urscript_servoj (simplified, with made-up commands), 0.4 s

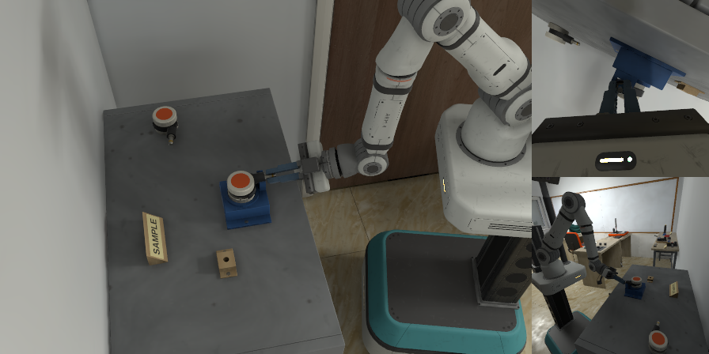R joints -27 38 138 -159 69 -33, 574 174 64, 95 10 -30, -24 83 -50, 9. Torso joints 535. Base. Camera 509 1001 1094, 6 -62 -78, -100 -9 0
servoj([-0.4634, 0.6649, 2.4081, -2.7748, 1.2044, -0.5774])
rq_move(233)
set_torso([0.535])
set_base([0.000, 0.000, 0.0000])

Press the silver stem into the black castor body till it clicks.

servoj([-0.4709, 0.6647, 2.4278, -2.7711, 1.2308, -0.5673])
rq_move(255)
